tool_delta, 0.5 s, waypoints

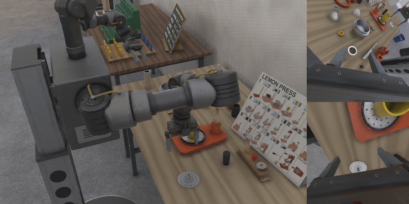R 65 887 1030, 1 100 0, 95 -1 32, 110. L -120 799 1683, 49 62 -61, -57 -29 -77, 66. Base. Camera 973, -4 54 84, 100 6 0

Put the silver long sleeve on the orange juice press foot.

R500500500500500500501 L430465534504508540500
